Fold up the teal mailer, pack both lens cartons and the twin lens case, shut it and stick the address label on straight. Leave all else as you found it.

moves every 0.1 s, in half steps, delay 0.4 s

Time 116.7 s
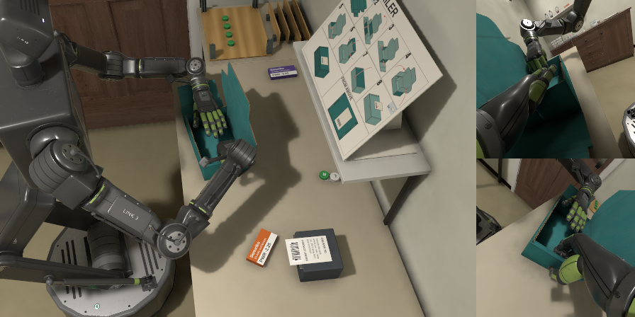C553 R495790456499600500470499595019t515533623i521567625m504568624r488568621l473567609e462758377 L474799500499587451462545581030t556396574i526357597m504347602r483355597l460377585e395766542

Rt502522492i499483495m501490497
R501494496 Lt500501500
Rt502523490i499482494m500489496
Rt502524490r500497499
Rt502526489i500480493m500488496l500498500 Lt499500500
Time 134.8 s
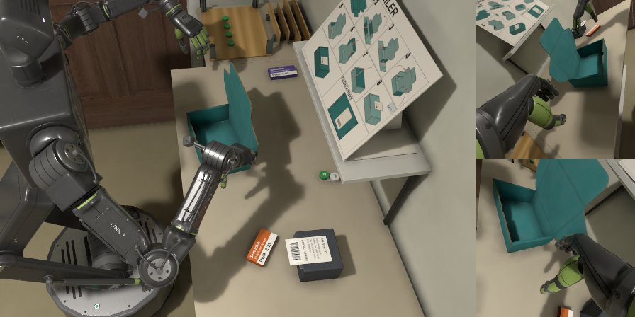C553 R502766434500600500556500583092t515493624i521600625m504600625r487601622l473597606e456752355 L465753548516598488422520559044t515483625i521424625m504424625r488424622l473421609e372738569

R510494459498538499500
R508496458500538500500
R508496458500536500500
R509498457498536499500
R509498457498536499500
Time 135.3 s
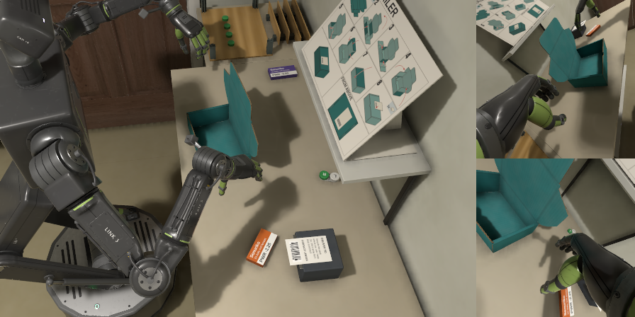C553 R504765423500600500581500558092t515493624i521600625m504600625r487601622l473597606e452751349 L465753548515598488422519559044t515483625i521424625m504424625r488424622l473421609e372738569

R509500457500536500500
R510500455500538500500
R510500455498538499500
R510502455498536499500
R510502455498536499500
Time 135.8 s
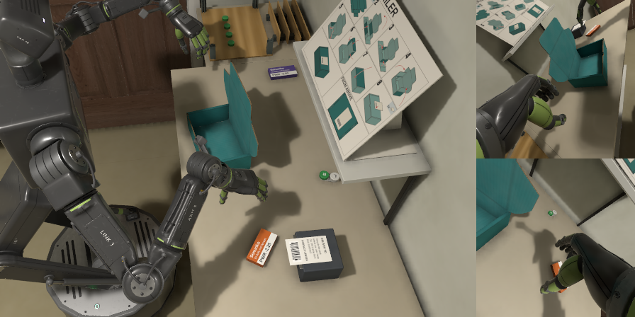C553 R507765412499600500596500527092t515493624i521600625m504600625r487601622l473597606e449751346 L465753548515598488422519559044t515483625i521424625m504424625r488424622l473421609e372738569

R510500455500538500500
R511502457500538500500
R511504462498536499500
R510504465498536499500
R513508470500536500500
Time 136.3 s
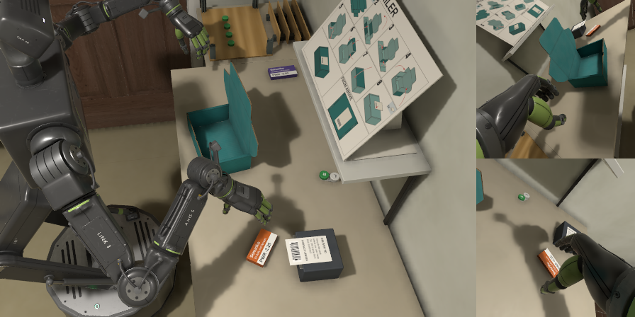C553 R510766400500600500600500491092t515493624i521600625m504600625r487601622l473597606e447751344 L465753548515598488422519559044t515483625i521424625m504424625r488424622l473421609e372738569

R526524475500526500500
R539540480498514499500
R541546491498506499500e505506510
R537540504
R521524507
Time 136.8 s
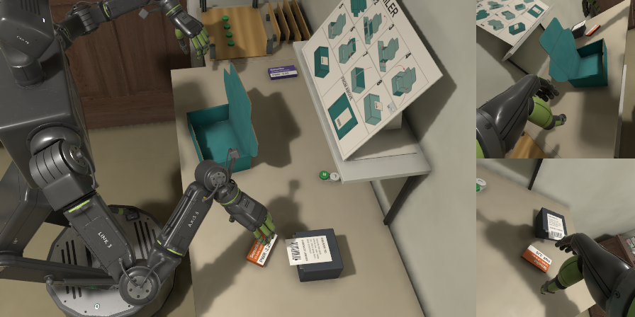C553 R515769391500600500591501460092t515493624i521600625m504600625r487601622l473597606e448753346 L465753548515598488422519559044t515483625i521424625m504424625r488424622l473421609e372738569

hold
R498498499
hold
hold
hold
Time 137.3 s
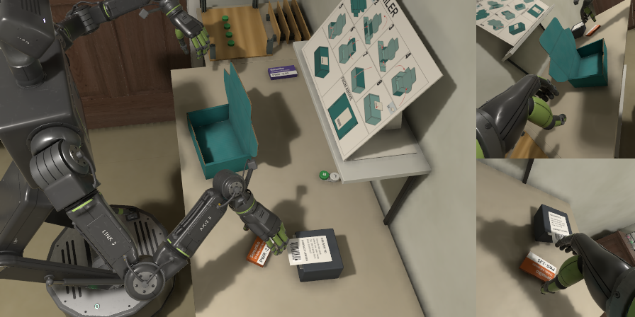C553 R523778390499600500590500457092t515493624i521600625m504600625r487601622l473597606e449754349 L465753548515598488422519559044t515483625i521424625m504424625r488424622l473421609e372738569

R499498497
hold
R499498497
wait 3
Lt500502500i499496501m500503499
Lt500511501i498487501m500516489r500509497l500505500
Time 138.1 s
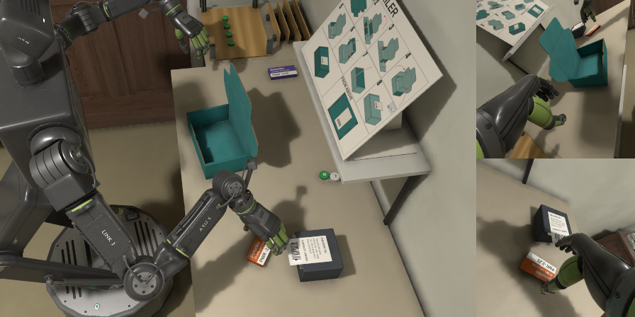C553 R523778390500600500590500457092t515493624i521600625m504600625r487601622l473597606e449754349 L465753548515598488422519559044t515483625i521424625m504424625r488424622l473421609e372738569

Lt500521500i496478500m501530470r501530479l503523493
Lt500525499i495477498m502528460r502535459l506539473
Lt500519497i496483497m502514465r502525454l506533457
Lt500511498m501504478r501508466l502517462
Ll500501479
Lm500501495l500499492
Lm500500498r500500498
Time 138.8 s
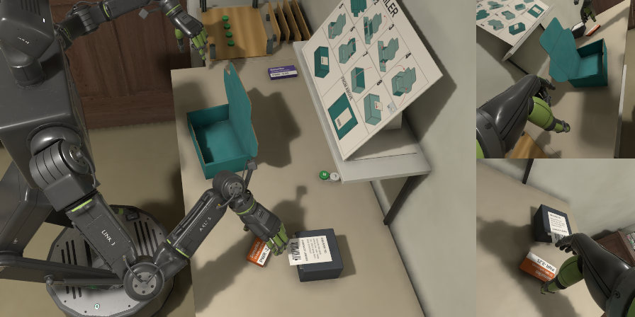C553 R523778390500600500590500457092t515493624i521600625m504600625r487601622l473597606e449754349 L465753548515598488422519559069t515509624i516396624m506456581r490460577l479462575e372738569

Ri499501500m500495500r500499500
Rt500498500i498503500m500476495r500483499l499500500 Ll500500498
Rt500496499i496504499m500452476r501454486l502470502 Lr500499500
Rt500495499i495504499m501452460r502444462l506445484
Rm503470456r502459448l506447460
Rr501484459l502473455 Ll501500500
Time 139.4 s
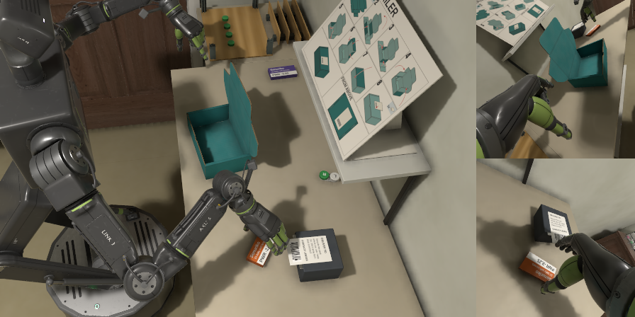C553 R523778390500600500590500457091t515493624i520601625m504597625r488600622l473597606e449754349 L465753548515598488422519559072t515513623i515394624m506456574r490460566l479461561e372738569

Rr501498481
Rm500499496l501501488
Rm500499499r501500498l501500495
Rr500500499l501500498
Rl500500498
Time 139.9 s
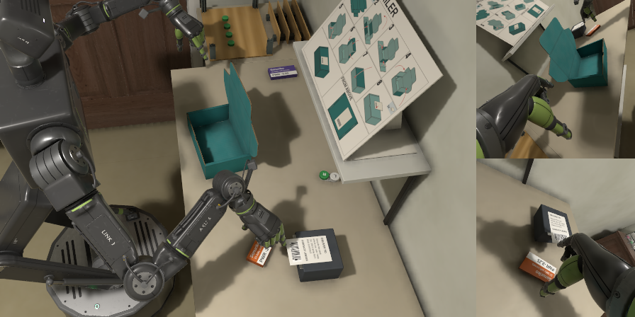C553 R523778390500600500590500457071t515488623i515604624m506544576r489540569l478538568e449754349 L465753548515598488422519559072t515512623i515394624m506456574r490460566l479461560e372738569

hold
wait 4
R498524499t500509501i500495501
R496552501
R493572502t500508501
R494592500t500506500
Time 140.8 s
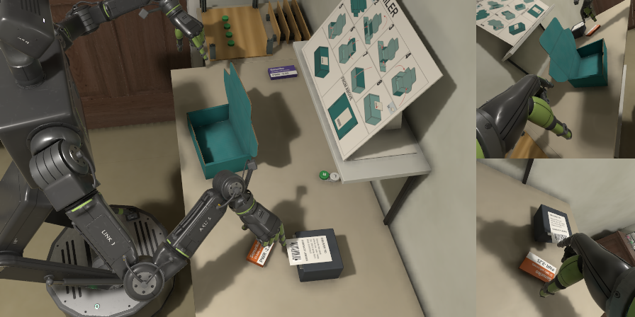C553 R523778390500600500590500457071t515488623i515604624m506543575r490540566l478539560e449754349 L465753548515598488422519559072t515512623i515394624m506456574r490460566l479461560e372738569

R496602494t500506500i503494502
R513508494501500503500t500497500i505493503 L515502495
R515502493504500508500t500492500i506488505
Rt500492500i504490504
Ri503501500
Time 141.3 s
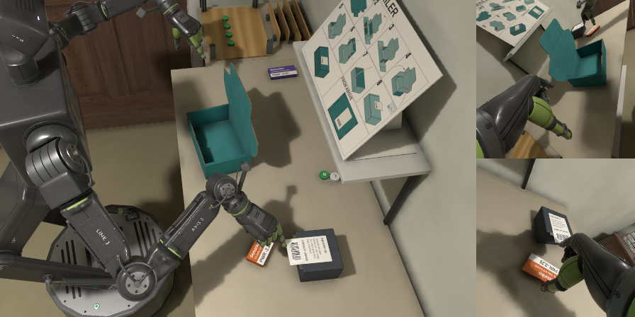C553 R523782392512599497590488457062t515499624i510609621m506543575r490540566l478539559e444758349 L463752549516598488422520559072t515512623i515394624m506456574r490460566l479461560e372738569

R496518501i503503499
hold
R500514500
hold
R498512499i502501499
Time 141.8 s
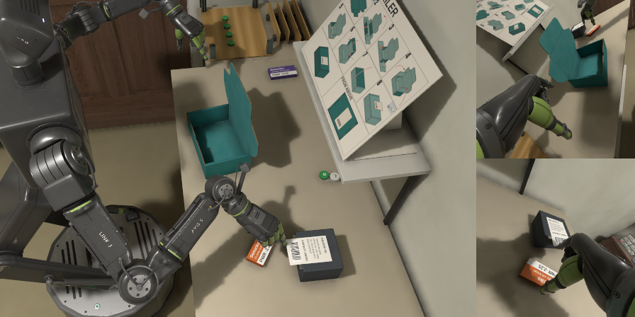C553 R525780391514599497589486457064t515492624i515599626m506543575r490540566l478539559e445757348 L465753548516598488422520559072t515512623i515394624m506456574r490460566l479461560e372738569

R498510499i503501499
R498508499i502501499
R498506499i502502499
R498504499i502503498
R498504499i502504498
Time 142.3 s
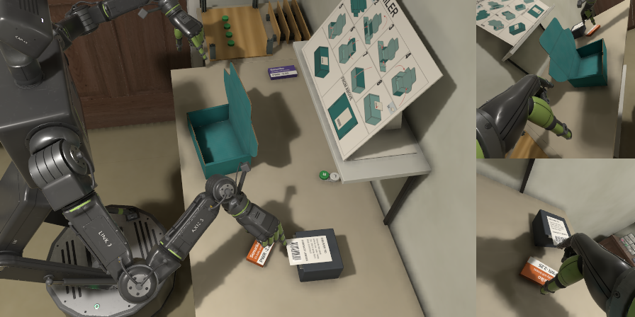C553 R525780391513599497589487457064t515492624i515600625m506543575r490540566l478539559e445757348 L465753549516598488422520559072t515512623i515394624m506456574r490460566l479461560e372738569

R498502499i502505497
R498498499t500505500i500499499
R498492499i499496500
R498484499t500505500i499492501
R492476499t500501500i499493501
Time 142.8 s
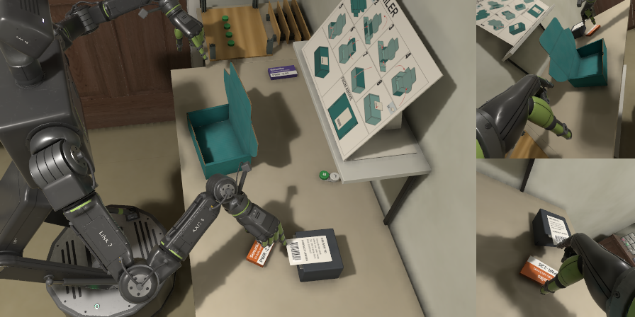C553 R524780391511599498590489457065t515492624i516601625m506543575r490540566l478539559e446757348 L465753549515598488422519559072t515512623i515394624m506456574r490460566l479461560e372738569

R485478495501500503500t500505501i500490501m500500498r500500499l501501499
R480490484502502511500t500501500i500499500m500500499r500500499l501500500
R480502474503502516500t500501500i500501500r500501500
R484504473502500513500m500500501r500500501l500500501
R488504479502500511500
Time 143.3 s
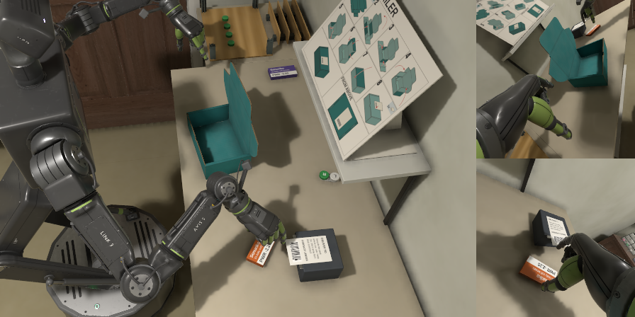C553 R523777391510599498590490457056t515498625i515595625m506543575r490540566l478539559e446756348 L465753548515598488422519559072t515512623i515394624m506456574r490460566l479461560e372738570

hold
R497500497
hold
hold
R501526504t500503500i500495500
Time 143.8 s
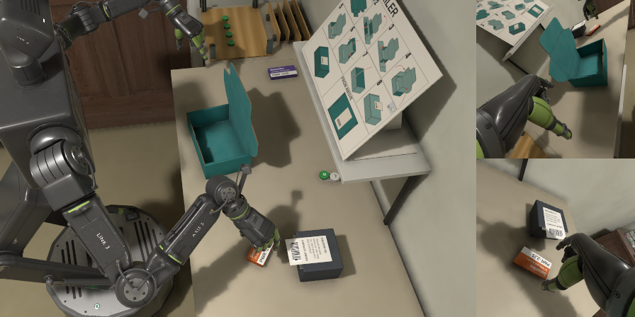C553 R519777385498600501590502457054t515499625i515594625m506543574r490540567l479539560e445754345 L465753548515598488422519559072t515512623i515394624m506456574r490460566l479461560e372738570

R503554510
R505566515t500503500
R509562518t499500500i500498500r500500499e496518518
R509550518t500505500i501494500m500500499l500500499
R508534513t500502500i500500501m500501500
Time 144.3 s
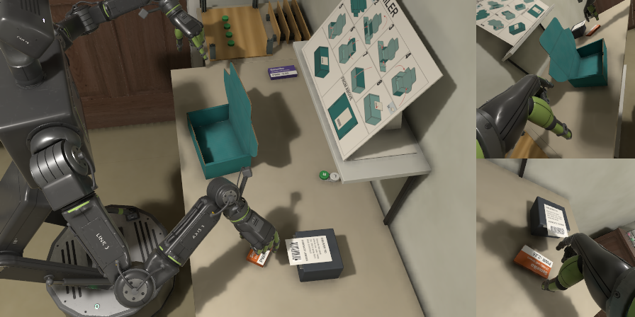C553 R519783386498600501590502457050t515502625i515590625m506543574r490540567l479539560e444756346 L465753548515598488422519559072t515512623i515394624m506456574r490460566l479461560e372738569

R504516508t500504500i500496500m500500499
Rt500499500i500503500m500500501
Rl500500501
hold
Rt500503500i500496500
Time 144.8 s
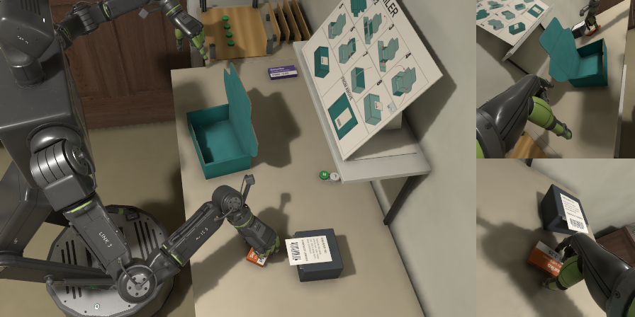C553 R522795390498600501590502456045t515505625i515587626m506544574r490540566l479539559e443760350 L465753548515598488422519559072t515512623i515394624m506456574r490460566l479461560e372738569

Rt500503500
hold
Rt500503500i500496500
Ri500496500
Ri500495500
Rt500503500i500495500
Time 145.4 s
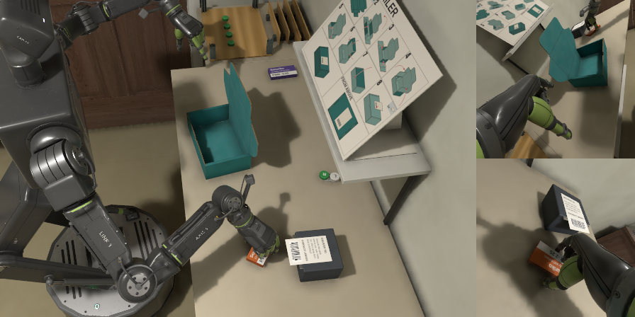C553 R522795390498600501590502456041t515507625i515584626m506544575r490540566l478539560e443760350 L465753548515598488422519559072t515512623i515394624m506456574r490460566l479461560e372738569

Ri500495500
Rt500503500i500495500
Rt500503500i500495500
Rt500499500i500499500
Rt500504499i500495499m500500499l501500499
Rt501510499i501490498m500500497r500500497l501500497
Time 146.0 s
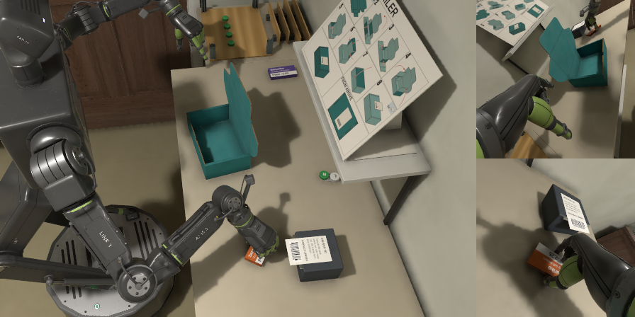C553 R522795390498600501590502456034t515511625i515576626m506544575r490540566l478539560e443760350 L465753548515598488422519559072t515512623i515394624m506456574r490460566l479461560e372738569

Rt501516498i501486497
Rm500500497r500500497l501500497
Rt500516498i501485497m500500497r500500497l501500497
Rm500500497
Rm500500497r500500497l500500498
Rm500500497r500500497l500500498
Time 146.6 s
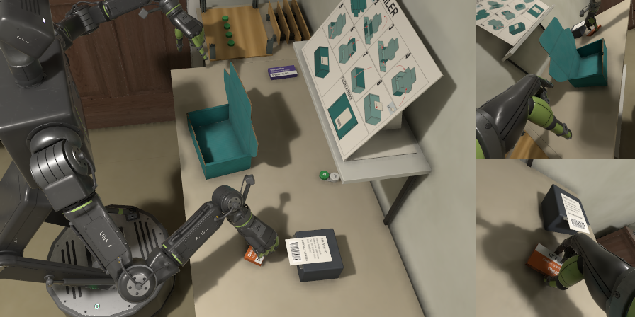C553 R522795390498600501590502456031t515512624i515574625m506544572r490540563l479539557e443760350 L465753548515598488422519559072t515512623i515394624m506456574r490460566l479461560e372738569

R498494499
R492476499m500500497r500501498l500501498
R484452498
R473430503m500500497r500501499
R462416512m500501498r499501499l500501499
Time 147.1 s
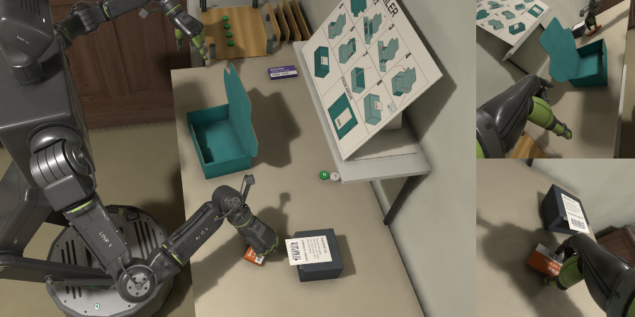C553 R522795390498600501590502456031t515513624i514574625m506544567r490540559l479539553e443760350 L465753548515598488422519559072t515512623i515394624m506456574r490460566l479461560e372738569

R457412525
R456416535500498500500
R466440537500488500500m500501499r500501499l500501499
R478466533497476501500e515488501
R486482529497468501500
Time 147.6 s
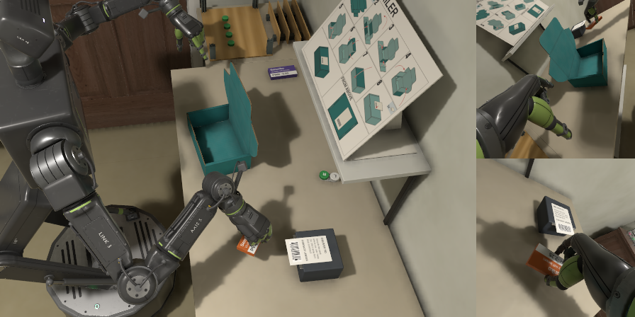C553 R514777393499600501590501457031t515513624i514574625m506544563r490541557l478541552e446757349 L465753548515598488422519559072t515512623i515394624m506456574r490460566l479461560e372738569

R489486526498464499500
R491490526501464498500
R491492526501464498500
R492492529499464497500
R491494531499464497500
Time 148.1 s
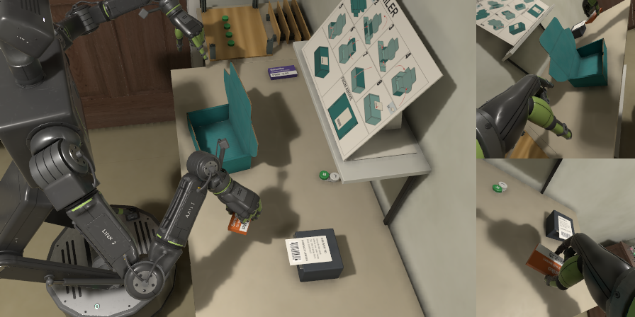C553 R508767402500600498598500478032t515513624i514574625m506545562r490542556l478542551e449754349 L465753548515598488422519559072t515512623i515394624m506456574r490460566l479461560e372738569

R491494533501464498500
R491496533500464500500
R492496535498464499500
R492496535499464497500
R492496535501464498500
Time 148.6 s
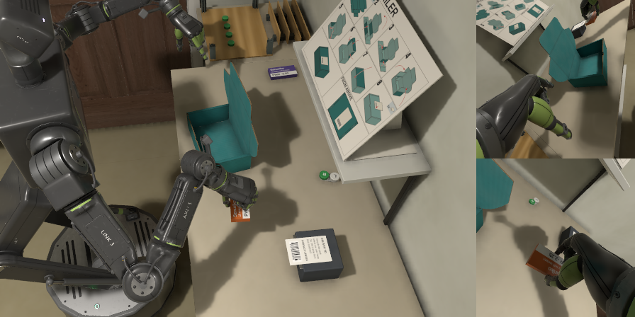C553 R506766411502600498599498512032t515513624i514574625m506545562r490542556l478542551e449753347 L465753548515598488422519559072t515512623i515394624m506456574r490460566l479461560e372738569

R490496535501462498500
R490498535501462498500
R489498537499464497500
R489496543499464497500
R487496548501464498500
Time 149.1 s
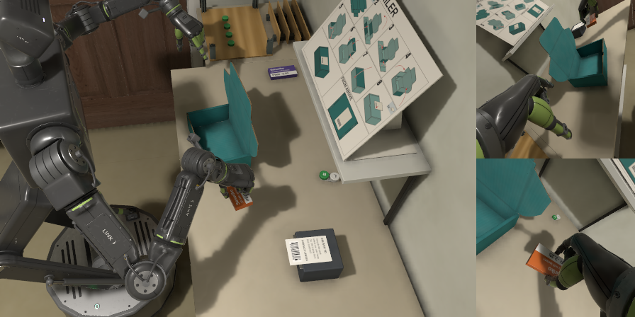C553 R504765422505600497587497549032t515513624i514574625m506545562r490542556l478542551e451752348 L465753548515598488422519559072t515512623i515394624m506456574r490460566l479461560e372738569

R485498554501464498500
R484498562498464499500
R483498566498466499500
R480498567499464497500
R480500567501464498500
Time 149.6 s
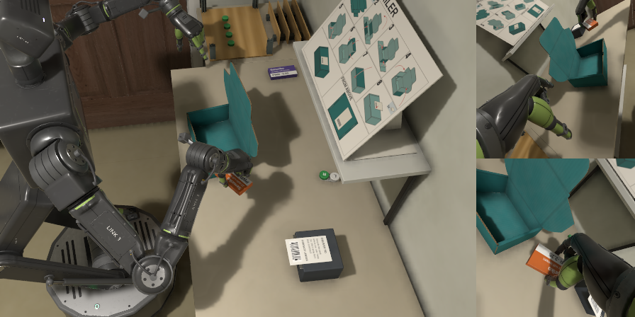C553 R501765433507600498568496574032t515513624i514574625m506545562r490542556l478542551e455752354 L465753548515598488422519559072t515512623i515394624m506456574r490460566l479461560e372738569

R480498569501464498500
R480498569499464497500
R480500567499464497500
R482500568501464498500
R480500567501464498500
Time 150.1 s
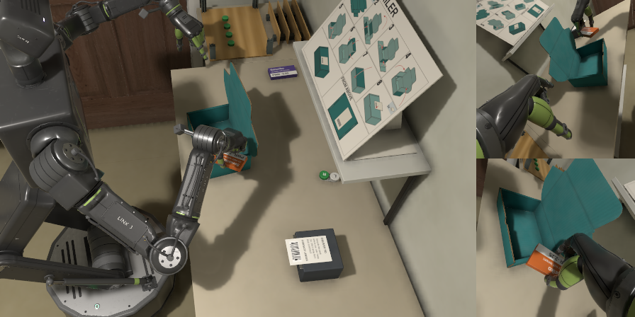C553 R496765455510600500535497593032t515513624i514574625m506545562r490542556l478542551e462754367 L465753549515598488422519559072t515512623i515394624m506456574r490460566l479461560e372738569

R480500567499464497500
R480498567499464497500
R480498567501464498500
R480500567500464500500
R482508562500466500500
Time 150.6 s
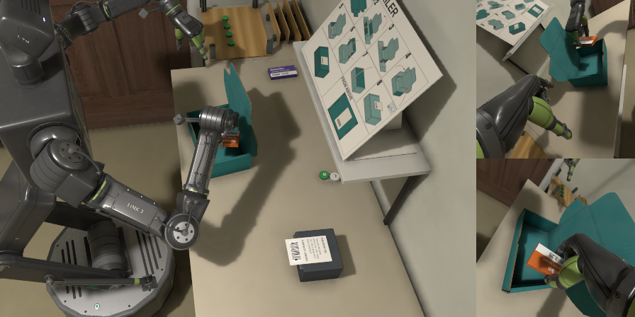C553 R491766472511599501505498600032t515513624i514574625m506545562r490542556l478542551e468752383 L465753549515598488422519559072t515512623i515394624m506456574r490460566l479461560e372738569

R484520552501468498500
R489552532501480498500
R493582514
R495586502
R497574497
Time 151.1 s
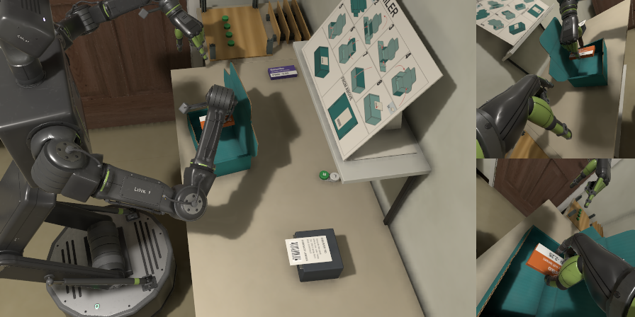C553 R487769490511599504472499596032t515513624i514574625m506545562r490542556l478542551e470749400 L465753549515598488422519559072t515512623i515394624m506456574r490460566l479461560e372738570

R499554497
R497540497t499515498r500501500
R497526497
R499518497
R501508498
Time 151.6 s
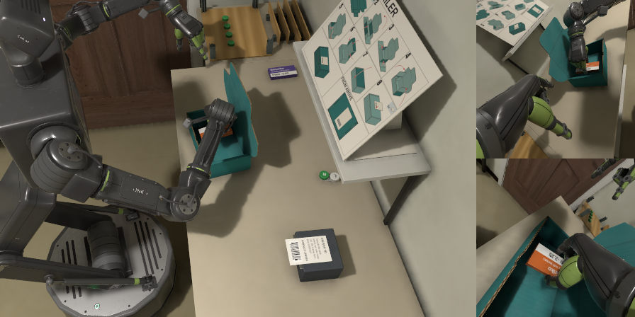C553 R486789492511599504469499595032t515513624i514574625m506545562r490542556l478542551e465757400 L465753549515598488422519559072t515512623i515394624m506456574r490460566l479461560e372738569

hold
hold
hold
hold
Rt501511499i502488498 L495508473504508506500
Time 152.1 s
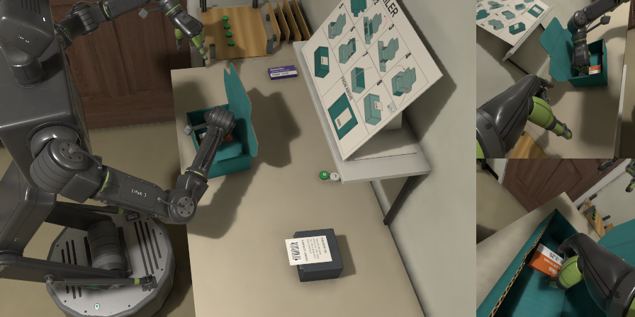C553 R486794492511599505469499595032t513513624i514574625m506545562r490543556l478542551e463759400 L465753549515598488422519559072t515512623i515394624m506456574r490460566l479461560e372738569

R499494497t501504500i501496500 L490522445511516510500
R499478497t500499500i500501500 L489528430514520514500
R501456498t500497500i500503500 L487530428514522514500
R501432498t499495500i499505500 L486528431512522513500
R501412498t501484500i500520500m500499505r500499502l500498504 L487524440511520512500
R501398498t501487500i500518500m500498507r500498506l500499503 L492512463506512508500
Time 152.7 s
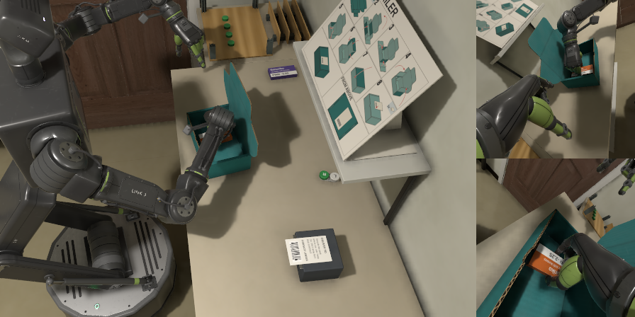C553 R486791492511599505469499595034t513511624i515576625m506545562r490543556l478542551e464758399 L463758538506600495428508569072t515512623i515394624m506456574r490460566l479461560e375740569

R499398491t502493500i501512500m500499508r500499504l501498506 L496502486
R496432456499506502500t501500500m500499507r500499503l501500503 L497498497500500500500
R496472416499510504500r500500502l500500503 L498498499
R495492394500512506500m500500503l500500502
R494494392500512506500r500500502
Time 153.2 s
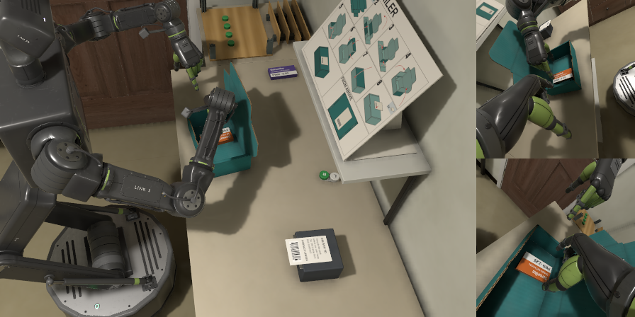C553 R486769492512599505469499595056t514498624i515595625m506544569r490541561l478540554e470749401 L461763528498600501437499577072t515512623i515394624m506456574r490460566l479461560e382742566

R493494394497512508500r500500502
R492494395497512508500r500500502l500500501
R493494394498512506500r500500502
R493494394498512506500
R495494394497512508500r500499501
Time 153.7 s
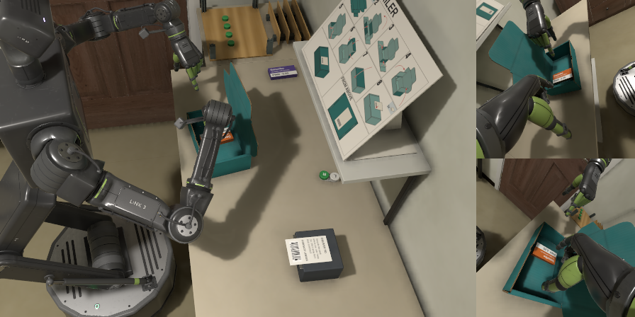C553 R485765466508600503480499598055t515499624i515595626m506544574r490541563l478540558e468751378 L461763528499600500437499577072t515512623i515394624m506456574r490460566l479461560e382742566

R495494394497514508500l501499501
R493494394498512506500
R492494395498512506500
R495494407498512506500e446462424
R495494424499508504500
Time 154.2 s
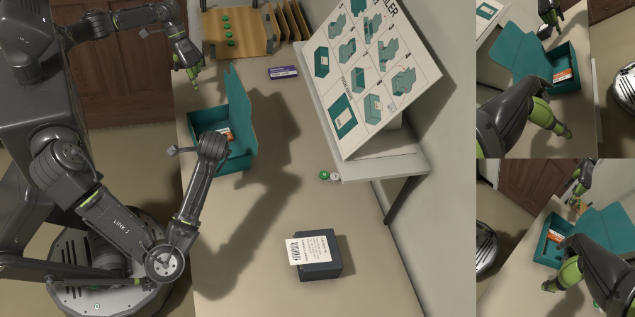C553 R483763437502600501492499600055t515499624i515595626m506544574r490540566l478540559e458747352 L461763528499600500437499577072t515512623i515394624m506456574r490460566l479461560e382742566

R496496456499504504500
R498496487499502502500
hold
hold
hold
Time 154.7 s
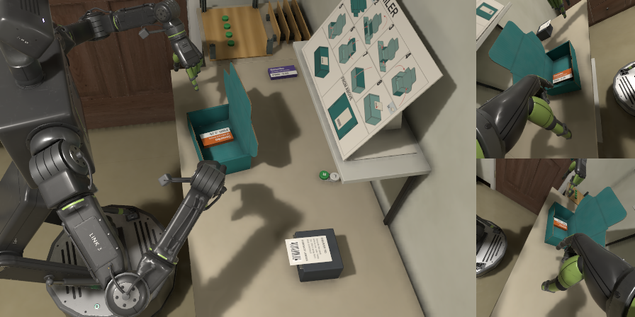C553 R482762415498600500501500600055t515499624i515595626m506544574r490540566l479539560e445738333 L461763528499600501437499577072t515512623i515394624m506456574r490460566l479461560e382742566

hold
R496500499 L496498499
R496500499 L496496499
hold
hold
hold
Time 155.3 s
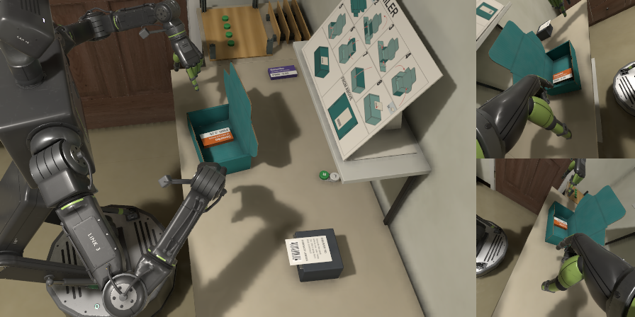C553 R482762415498600500501500600055t515499624i515595626m506544574r490540566l479539560e445738333 L461763528499600501437499577072t515512623i515394624m506456574r490460566l479461560e382742566

B500499505
B500494519
B501489537
B501485550
B502482556
L499498497 B502483554
